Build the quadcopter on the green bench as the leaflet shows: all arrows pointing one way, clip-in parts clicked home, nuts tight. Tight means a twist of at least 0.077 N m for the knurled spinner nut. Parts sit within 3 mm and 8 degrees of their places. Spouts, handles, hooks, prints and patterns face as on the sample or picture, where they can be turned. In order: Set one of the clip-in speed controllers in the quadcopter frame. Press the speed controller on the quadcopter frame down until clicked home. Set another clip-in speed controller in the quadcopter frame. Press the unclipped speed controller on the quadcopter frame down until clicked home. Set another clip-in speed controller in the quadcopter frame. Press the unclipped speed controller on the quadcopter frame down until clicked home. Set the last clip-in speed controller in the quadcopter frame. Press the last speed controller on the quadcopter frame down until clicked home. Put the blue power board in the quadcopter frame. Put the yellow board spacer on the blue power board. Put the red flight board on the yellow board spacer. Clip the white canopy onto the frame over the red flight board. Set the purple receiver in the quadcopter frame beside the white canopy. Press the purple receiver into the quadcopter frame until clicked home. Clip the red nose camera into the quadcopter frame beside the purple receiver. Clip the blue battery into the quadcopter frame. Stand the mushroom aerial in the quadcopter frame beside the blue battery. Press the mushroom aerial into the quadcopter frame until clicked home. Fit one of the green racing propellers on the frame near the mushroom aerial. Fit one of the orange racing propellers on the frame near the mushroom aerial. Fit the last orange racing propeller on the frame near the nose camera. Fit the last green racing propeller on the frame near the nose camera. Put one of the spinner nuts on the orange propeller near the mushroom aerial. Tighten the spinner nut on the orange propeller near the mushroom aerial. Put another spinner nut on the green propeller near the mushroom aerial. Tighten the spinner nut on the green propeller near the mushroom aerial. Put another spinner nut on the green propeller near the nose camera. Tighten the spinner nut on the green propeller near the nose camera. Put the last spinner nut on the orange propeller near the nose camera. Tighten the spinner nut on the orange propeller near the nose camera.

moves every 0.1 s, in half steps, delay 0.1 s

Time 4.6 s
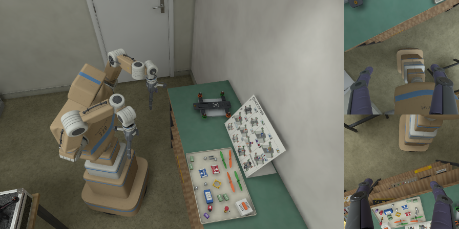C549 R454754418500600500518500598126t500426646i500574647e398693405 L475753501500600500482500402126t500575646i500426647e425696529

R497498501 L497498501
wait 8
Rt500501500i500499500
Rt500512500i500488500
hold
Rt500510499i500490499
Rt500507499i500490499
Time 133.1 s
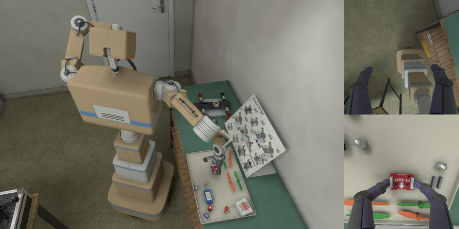C549 R568816416500600500484500599049t500467646i500533647e541700401 L421753577500600500597500476126t500575646i500426647e372664559

R497470501
R500460512
R503460527i500489498
R503470553500502500500
R506482576
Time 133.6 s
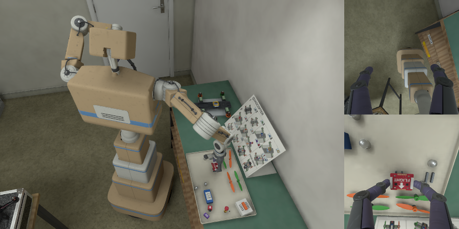C549 R569809419500600500484500599048t500467646i500532646e541694402 L421753577500600500597500476126t500575646i500426647e372664559

R510488594500502500500
R511492607500502500500e555522541
R510492608
R510492608500502500500
R510492606
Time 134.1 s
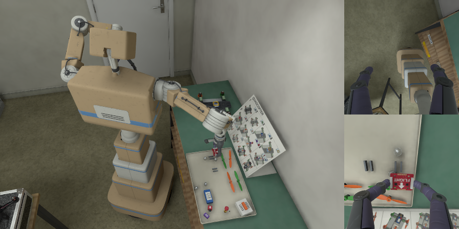C549 R572807444500600499486501599048t500467646i500532646e553697411 L422753577500600500597500476126t500575646i500426647e372664559

R509492610501502498500
R511490611503504499500
R511490607
R510490608500502500500
R509488610
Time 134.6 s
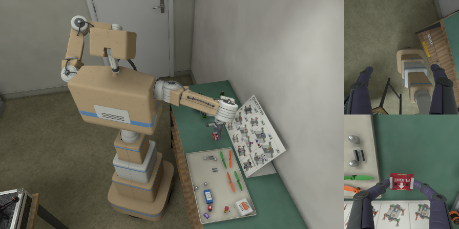C549 R575805472500600500489500599048t500467646i500532646e568701430 L421753577500600500597500476126t500575646i500426647e372664559

R510488608500502500500
R510486608
R510486608501502498500
R511484607501502498500e511508604
R510484608501502498500e503504609
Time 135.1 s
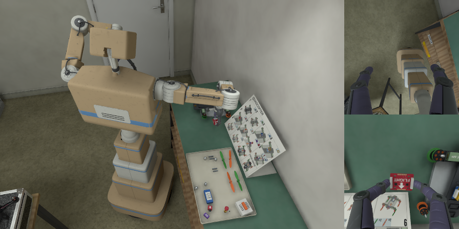C549 R578803501500600500490500600048t500467646i500532646e575706455 L421753577500600500597500476126t500575646i500426647e372664559

R511484607501504498500e494502608
R511486604e487506608
R508486600e479502606
R508488593501502498500
R506492580
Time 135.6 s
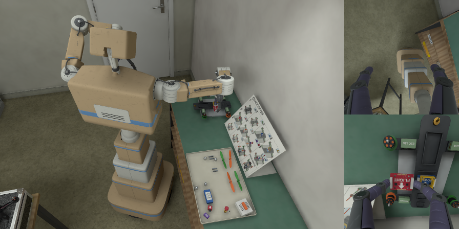C549 R582800530500600499492501600048t500467646i500532646e573707482 L421753577500600500597500476126t500575646i500426647e372664559

R504504560
R502510543
R502514524
R500514512
hold
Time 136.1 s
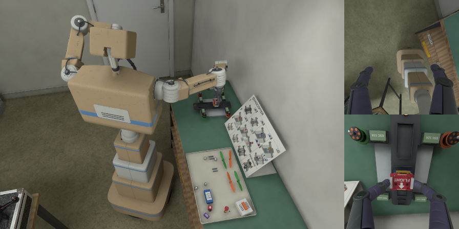C549 R583802545500600500493500600048t500467646i500532646e566709499 L421753577500600500597500476126t500575646i500426647e372664559

R497500498
hold
hold
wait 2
R496496495
hold
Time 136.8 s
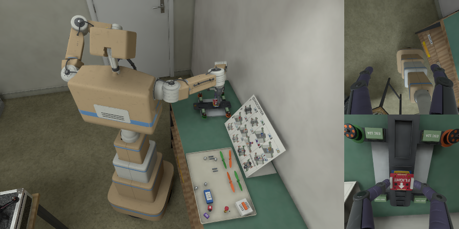C549 R583803546500600500493500600048t500467646i500532646e565710500 L421753577500600500597500476126t500575646i500426647e372664559

hold
R497494498
hold
R497496498
R497500498
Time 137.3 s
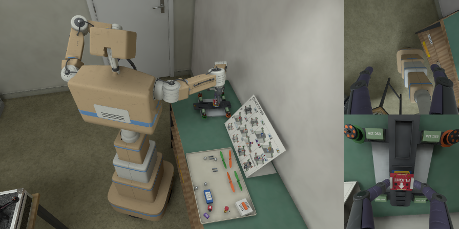C549 R583803546500600500493500600048t500467646i500532646e565710500 L421753577500600500597500476126t500575646i500426647e372664559

R495504497
R495506497
R497508498
R497508498
R497506498
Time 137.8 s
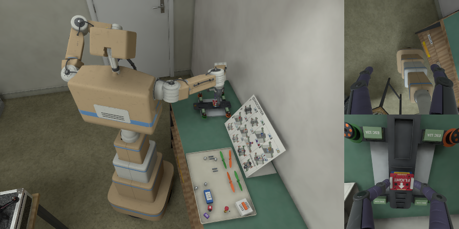C549 R583806546500600500493500600048t500467646i500532646e565711500 L421753577500600500597500476126t500575646i500426647e372664559

hold
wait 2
Rt500504499i500495499
Rt500501500i500499500
Rt500498500i500502500
Rt500496500i500504500
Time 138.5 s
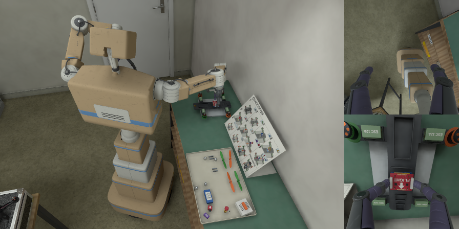C549 R583806546500600500493500600049t500467646i500533647e565712501 L421753577500600500597500476126t500575646i500426647e372664559

Rt500494500i500506500
R498492496
R496482495t500498500i500503500
R494470494
R491462488
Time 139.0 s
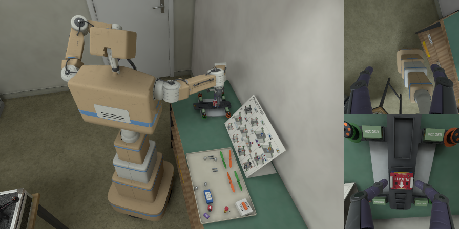C549 R583805546500600500493500600061t500461646i500538647e565711500 L421753577500600500597500476126t500575646i500426647e372664559

R486462473
R476476454
R469486438
R466494431
R466496436499500502500
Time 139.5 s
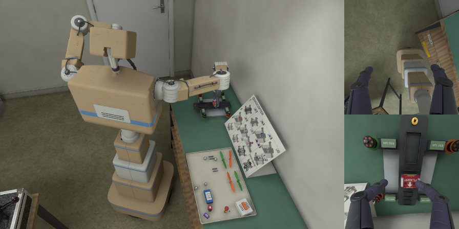C549 R579799537501600500493500600061t500461646i500539647e571707488 L421753577500600500597500476126t500575646i500426647e372664559

R471498443
R476496454
R482496468
R487496478
R493498489
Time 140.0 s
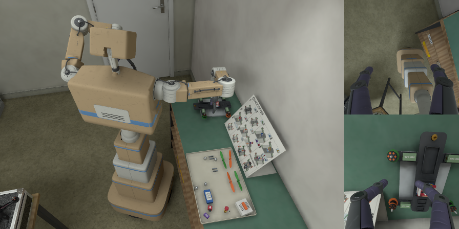C549 R573799524500600500493500600061t500461646i500539647e574707476 L421753577500600500597500476126t500575646i500426647e372664559

hold
hold
hold
hold
B499500500
B493497500
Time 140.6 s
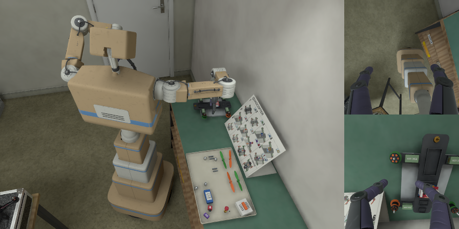C549 R572799523500600500493500600061t500461646i500539647e574707475 L421753577500600500597500476126t500575646i500426647e372664559

B481491500
B468485500
B458481499
B450477499
B447476499
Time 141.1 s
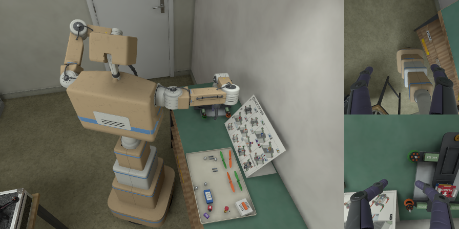C549 R575799507500600500493500600061t500461646i500539647e577707460 L424753561500600500597500475126t500575646i500426647e374663546

B447476499
B451478499
B460482500
R495496504 B470486500
B484493500
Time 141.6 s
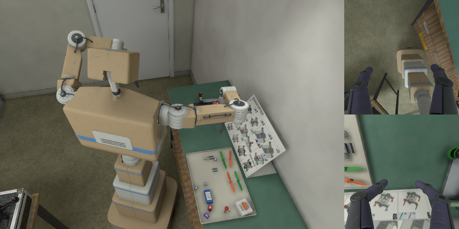C549 R580799480500600500494500600061t500461646i500539647e582707434 L430753534500600500597500475126t500575646i500426647e380664518

hold
hold
hold
hold
hold
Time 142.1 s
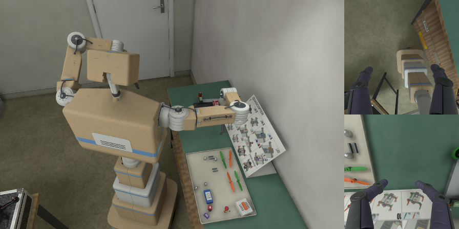C549 R580799478500600499494501600061t500461646i500539647e583707430 L430753532500600499597500475126t500575646i500426647e380664514

hold
hold
hold
hold
hold
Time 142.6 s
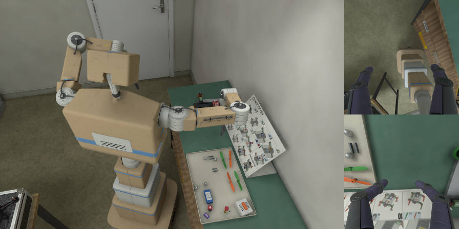C549 R581799477500600500494500600061t500461646i500539647e583707429 L430753532500600500597500475126t500575646i500426647e380664514

R500498484500502500500t500507500i500493500
R501500466500506500500t500512500i500488500
R505502445500510500500t500512500i500488500
R509504426500516500500t500512500i500488500
R512504409500524500500t500501500i500498500
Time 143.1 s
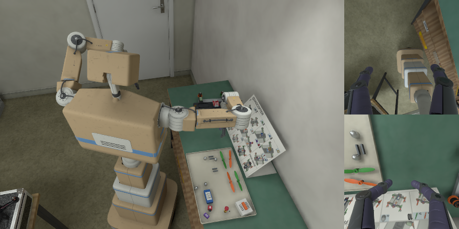C549 R582799469500600500499500600038t500473646i500528647e583707423 L430753532500600500597500475126t500575646i500426647e380664514

R514506397500530500500t500505499i500492498
R515506388500532500500t500505500i500495500
R515506388500534500500t500505500
R516504386500534500500t500500501i500500501
R515504388500534500500t500504499i500494498e470484413
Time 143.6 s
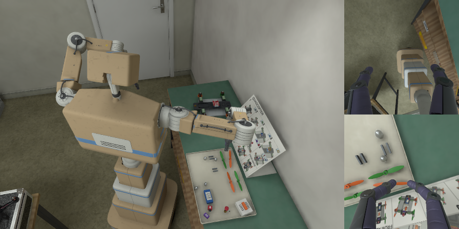C549 R586802442500600500526500596023t500480646i500520647e581704399 L430753532500600500597500475126t500575646i500426647e380664514

R514502390500534500500t500501500i500499500e466486415
R514500390500534500500t500504499i500495499
R514500390500534500500t500499501i500501501
R516500386500534500500
R515498388500532500500
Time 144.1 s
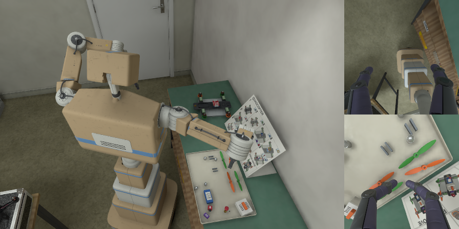C549 R591803413500600500555500584019t500482646i500517646e572699378 L430753532500600500597500475126t500575646i500426647e381664514

R515496388500532500500t500499500e458490450
R516496386498534499500e459498455
R516494391498534499500
R516494391500534500500
R514494394500534500500
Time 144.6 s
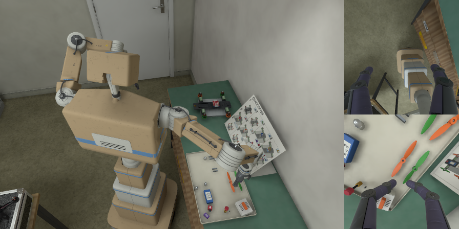C549 R595803384500600500577500564021t500480646i500518647e560696365 L430753532500600500597500475126t500575646i500426647e381664514

R513496403501532498500
R511496414498528499500
R508500431498520499500
R507506448498514499500
R503510467
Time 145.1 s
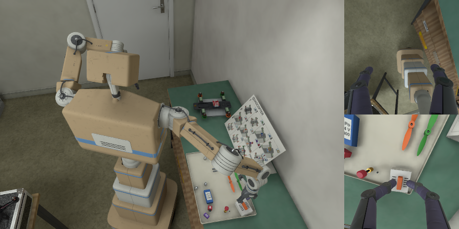C549 R599803362500600500590500543021t500480646i500518647e556697361 L430753532500600500597500475126t500575646i500426647e381664514

R500510484500504500500
R498506492
hold
hold
hold
hold
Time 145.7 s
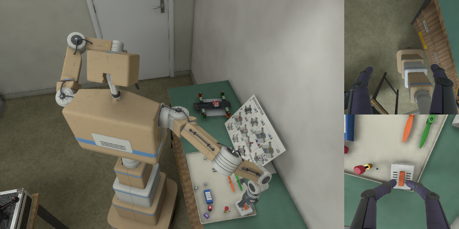C549 R600805359500600500591500541021t500480646i500518647e557699361 L430753532500600500597500475126t500575646i500426647e381664514

hold
R498498499
hold
R497498501
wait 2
R498508499500504500500
R498520499500510500500
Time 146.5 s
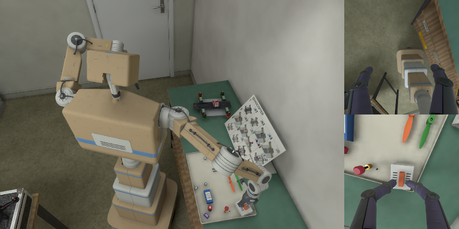C549 R600805359500600500592500540021t500480646i500518647e557699361 L430753532500600500597500475126t500575646i500426647e381664514

R498522499
R497516498t500506500i500495500
R497508498
R497502498498502499500t500506500i500495500
Rt500506500i500495500
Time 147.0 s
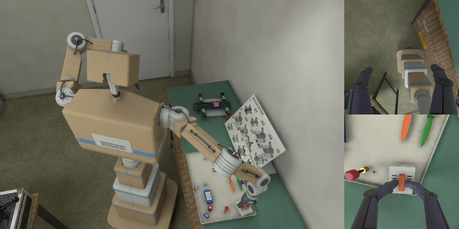C549 R600810359500600500593500536013t500485646i500515647e558703362 L430753532500600500597500475126t500575646i500426647e381664514

Rt500503499i500496499
R498498499t500507496i500488495
Rt500511494i500482491
R498496499t500513494i500481491
R497484501
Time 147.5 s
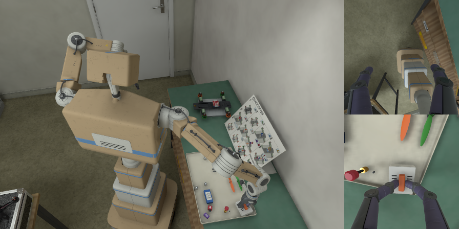C549 R600810359500600499593500536009t500487646i500513646e558703362 L430753532500600500597500475126t500575646i500426647e381664514

R496470500
R490460506
R485458514
R473470533
R463482550
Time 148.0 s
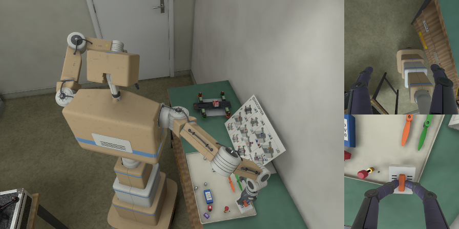C549 R598803361500600499593500536009t500487646i500513646e555698360 L430753532500600500597500475126t500575646i500426647e381664514

R451490567
R444492579
R441492581
R443490578
R448490572
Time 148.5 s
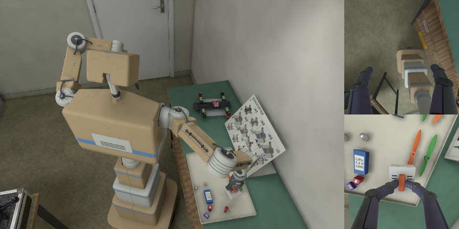C549 R585801380500600499593500536009t500487646i500513646e551695357 L430753532500600500597500475126t500575646i500426647e381664514

R454490561
R464492549
R470492538
R480494526
R485496517
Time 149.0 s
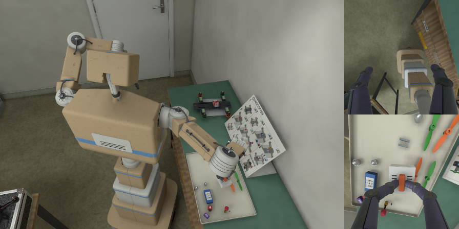C549 R575799394500600499593500536009t500487646i500513646e553695359 L430753532500600500597500475126t500575646i500426647e381664514

R490496508
Re498506496
hold
hold
B500500501
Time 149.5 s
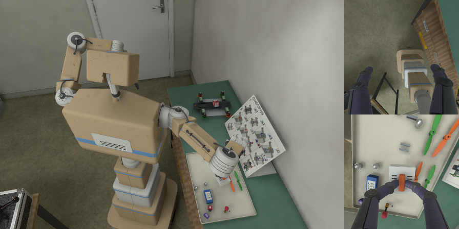C549 R574799396500600500593500536009t500487646i500513646e553696359 L430753532500600500597500475126t500575646i500426647e381664514

B502498509
B506496525
B510493542
B513491556
B515490564
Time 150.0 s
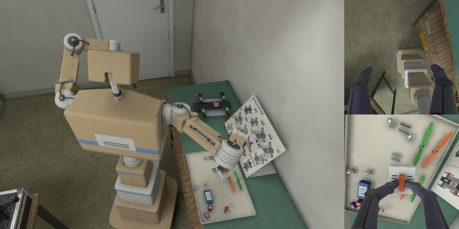C549 R579799410500600500590500544009t500487646i500513646e560696368 L424753532500600500599500484126t500575646i500426647e378664512

B516490568
B516490567
B514491560
B511493547
B507495530
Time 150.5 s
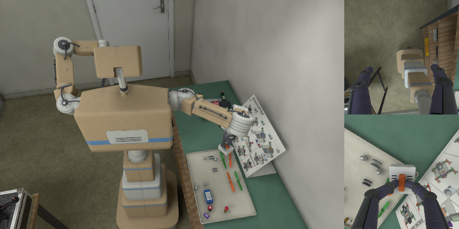C549 R587799449500600499578500563009t500487646i500513646e577696404 L407753533500600500600500507126t500575646i500426647e366664502

B503498513
hold
R498498496503500499500
R498498499
hold
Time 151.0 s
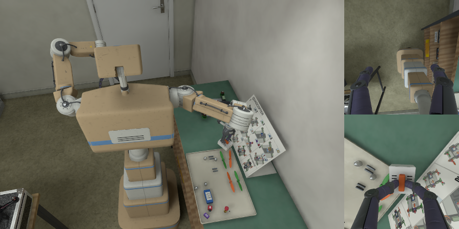C549 R587799455500600500575500566009t500487646i500513646e580696412 L404753532500600500599500510126t500575646i500426647e364664499

hold
hold
hold
R496496511500498500500
R494496526500494500500
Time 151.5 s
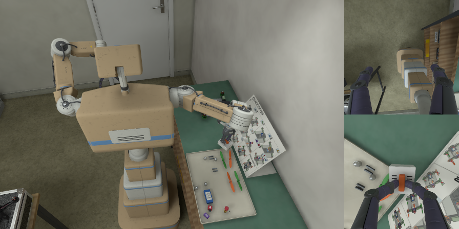C549 R587799455500600500575500566009t500487646i500513646e580696412 L405753532500600500599500510126t500575646i500426647e364664499

R490496548500488500500
R489494566500482500500
R486492582500476500500
R484492595500472500500e537518587
R482490601500470500500e532522595
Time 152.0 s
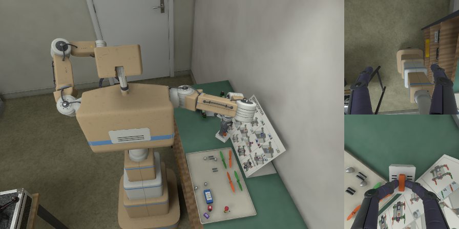C549 R584798472500600500564500577009t500487646i500513646e587698425 L405753532500600500599500510126t500575646i500426647e364664499

R483488604501470498500
R481486603501470498500
R482484601500470500500
R487482604500468500500
R492482604500468500500
